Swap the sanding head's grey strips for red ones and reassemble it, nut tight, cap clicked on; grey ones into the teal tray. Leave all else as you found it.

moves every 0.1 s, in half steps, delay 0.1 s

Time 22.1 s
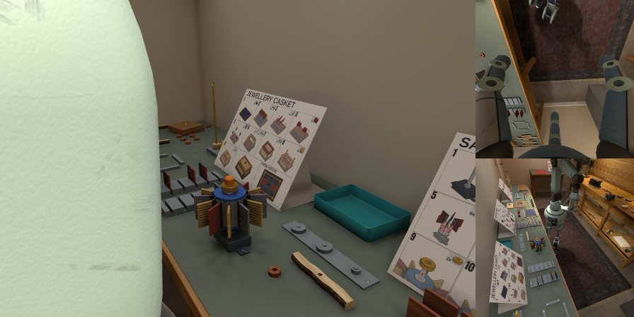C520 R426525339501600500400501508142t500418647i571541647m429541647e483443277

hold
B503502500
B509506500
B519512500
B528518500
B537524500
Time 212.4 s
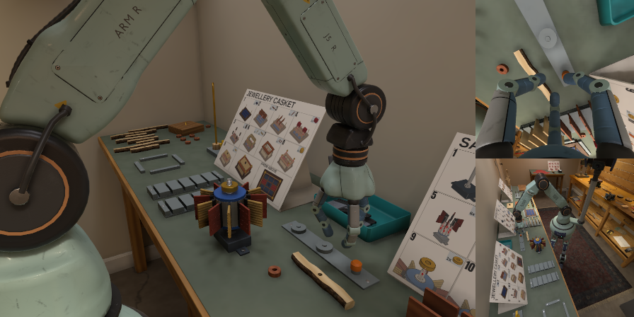C520 R552597393499600500588501452034t500475647i522512646m479512647e499471372

R516518492
R505508497
hold
hold
hold
hold
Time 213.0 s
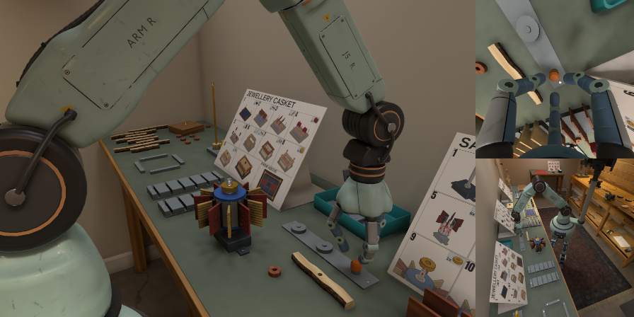C520 R555600391500600500588500452034t500475647i522512646m479512647e501473372

hold
R500510500
R498520501
R498526501
R498526501
R500524500
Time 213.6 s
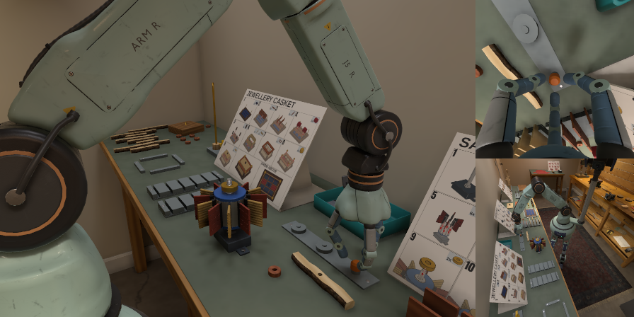C520 R555605391500600500588500452034t500475647i522512646m479512647e504476374

R500518500
R500510500
hold
hold
Rt500505500i496498500m504498500
hold
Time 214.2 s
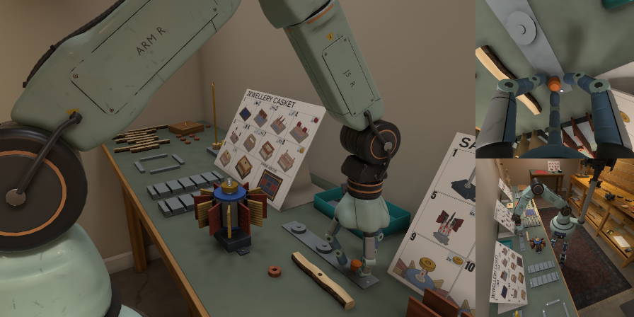C520 R555608391500600500588500452034t500475647i522512646m479512647e505477374

Rt500506500i496498500m504497500
Rt500506500i496498500m504497500
Rt500505500i496498500m504497500
Rt500506500i496498500m505498500
Rt500506500i496498500m505498500
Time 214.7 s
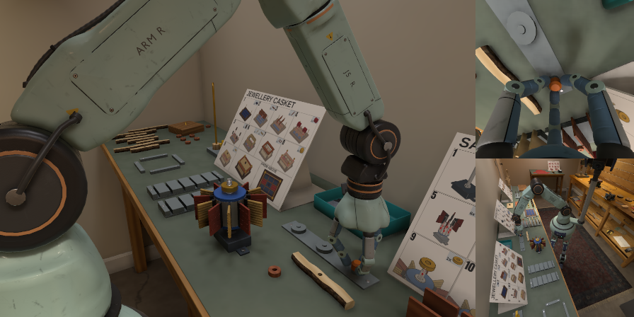C520 R555608391500600500588500452019t500484647i516509647m484509647e505477374

Rt500503498i497498498m504498498
Rt500505496i492496495m508495495
Rt500506496i491495495m509495494
Ri492496496
Rm508496496
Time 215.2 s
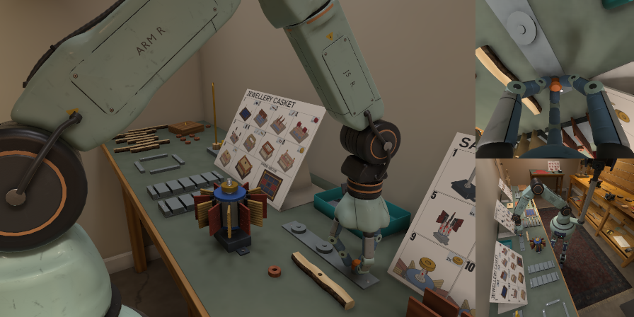C520 R555608391500600500588500452016t500485646i515508646m486508646e505477374

hold
hold
R500490500
R496476502
R482452509
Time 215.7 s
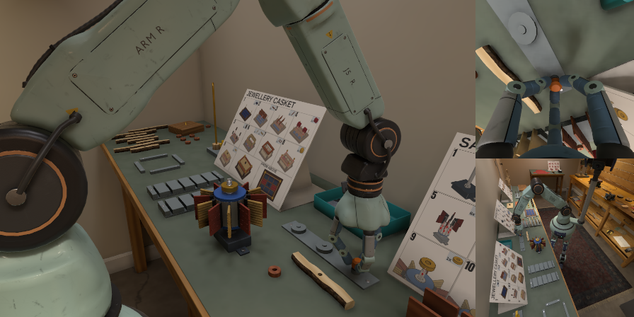C520 R555606391500600500588500452016t500485646i515508646m486508646e503476374

R464430518
R440422532
R420424541
R408432548
R401440548
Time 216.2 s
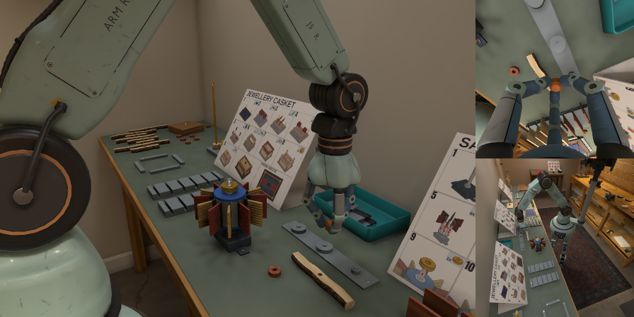C520 R537586400501600500588499452016t500485646i515508646m486508646e484461372

R399446549501498502500
R397448553
R395454554
R395460554
R400468551
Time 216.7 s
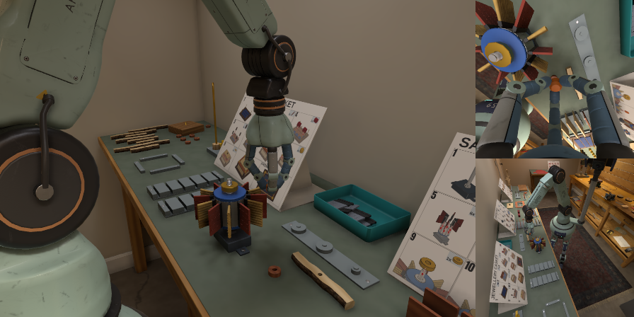C520 R509573414501600500588499453016t500485646i515508646m486508646e464451369

R409476547
R433490535
R463502520
R483506511
R493504504
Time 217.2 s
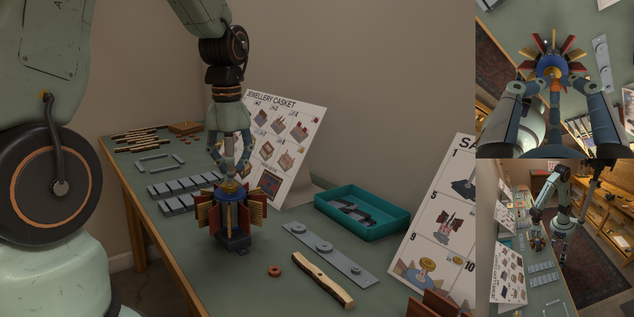C520 R494570422501600500588499453016t500485646i515508646m486508646e458450369

hold
R500500500501498502500
hold
hold
hold
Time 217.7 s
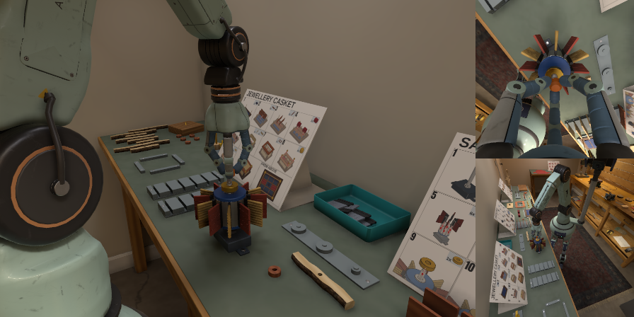C520 R493570422500600500589500454016t500485646i515508646m486508646e458450369

R498504501t500509496i488494494m511493494
R496506502t500512494i484492491m514491492
R496508502m515491491
R498506501
R500504500
R500504500
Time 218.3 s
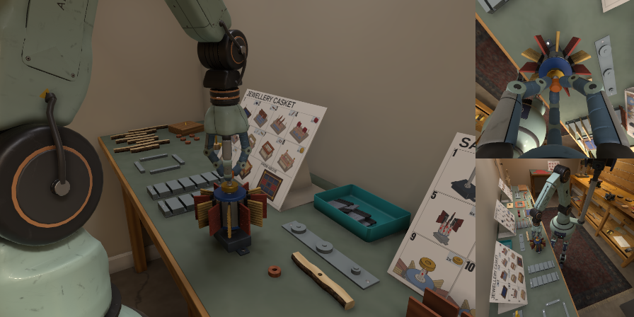C520 R493572423500600500589500454015t500486646i514508645m486507646e458450370

R500506500
R500508500
hold
hold
hold
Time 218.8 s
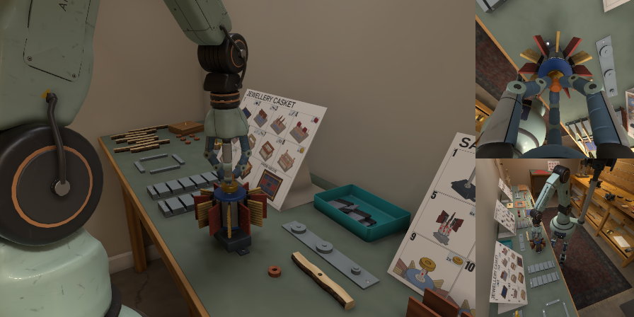C520 R493573423500600500589500454015t500486646i514508645m486507646e459451370

R500506500t500514493i483490490m519491489
R500510500i482489489m519490489
R500510500
R500508500
R500508500i481490489
R500510500
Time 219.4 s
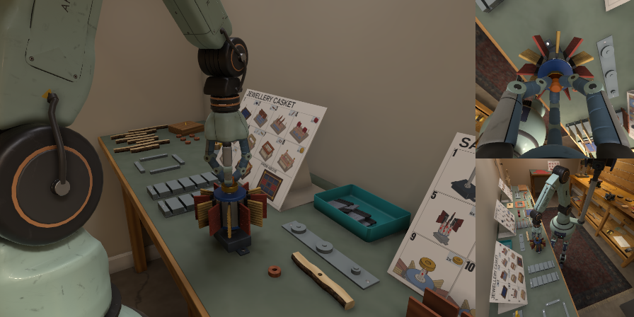C520 R493575423500600500589500454014t500487646i514508645m487507646e459451372

hold
hold
hold
R502500499
R500492500
hold
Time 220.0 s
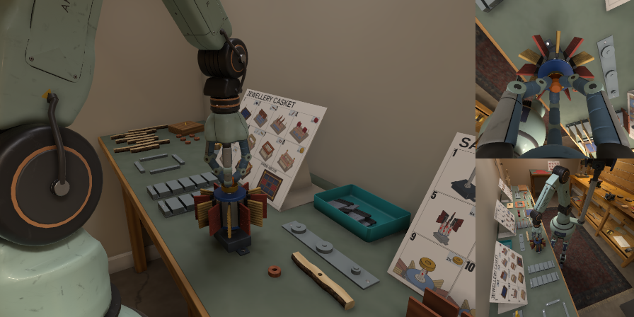C520 R493575422500600500589500454014t500486646i514508645m487507645e459451371

R500494500499502498500
hold
R500494500500500500500
hold
hold
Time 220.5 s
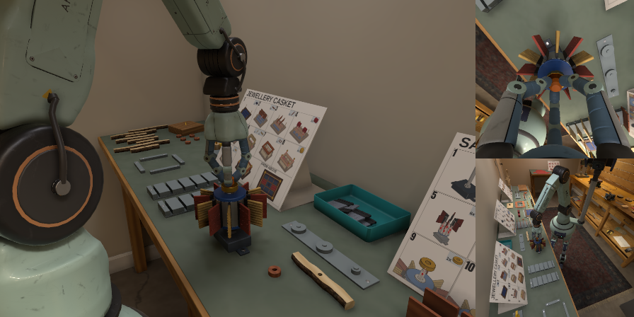C520 R493575423500600500588500453014t500486646i515508646m486507646e459451371

Rt500511495i485492492m515493492
Rt500504499i495497498m505497498
Rt500499500i501500500m499500500
Rt500497500i502502500m497501500
R500498500t500495499i504502499m496502499
Rt500489499i508505499m492505499
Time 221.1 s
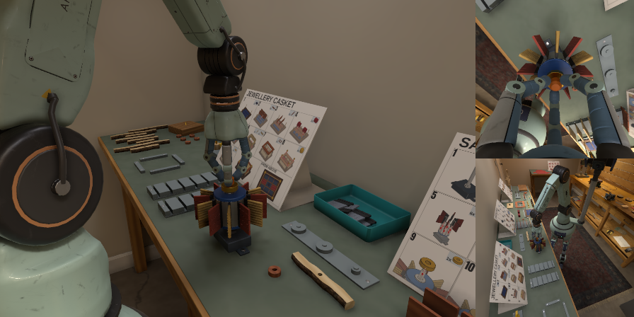C520 R493574423500600500588500453021t500483646i517509646m483509646e459451371

Rt500491500i506504500m494504500
Ri503502501
hold
hold
R500494500
R500484500
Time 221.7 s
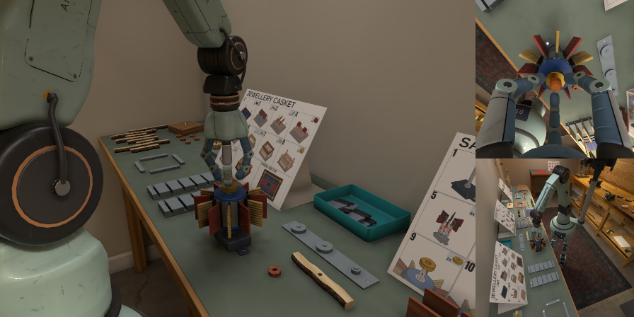C520 R493574423500600500588500453036t500474646i522513647m478513646e459451371

R500468500
R500452500t500494500i506504500m494504500
R500438500t500486500i513508500m487508500
R500428500t500487500
R501422502
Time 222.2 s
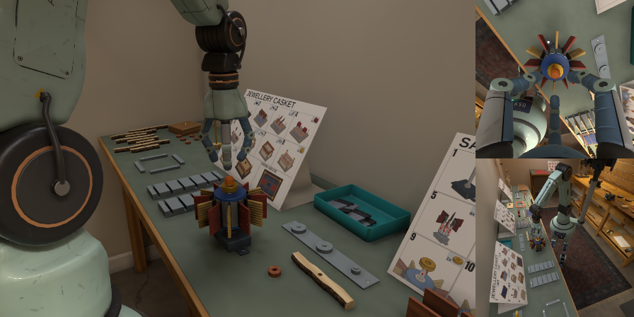C520 R493560423500600500588500453058t500462647i532519647m468519646e454447363

R501422502m497502500
R500432500
R500446500
R500464500
R501480502
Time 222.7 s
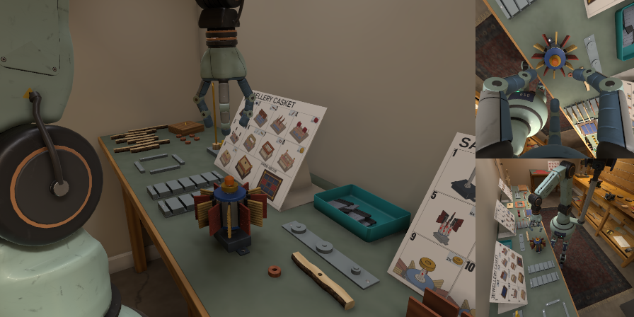C520 R493543422500600500588500453065t500460646i535520647m465520646e450445356

R501492502
hold
R500500500
hold
hold
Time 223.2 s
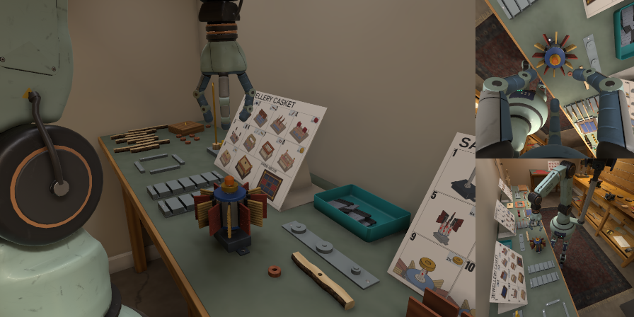C520 R493542423500600500588500453065t500460646i535520647m465520646e450445356

hold
hold
hold
hold
hold
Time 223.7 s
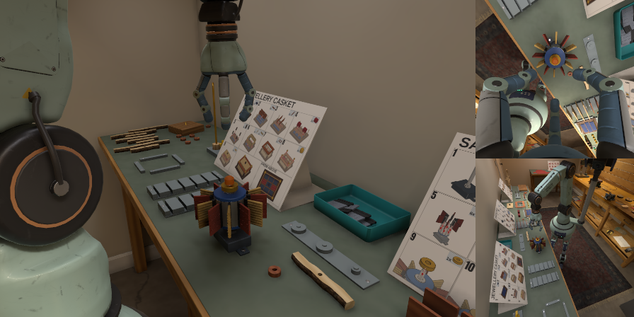C520 R493542423500600500588500453065t500460646i535520647m465520646e450445356

done
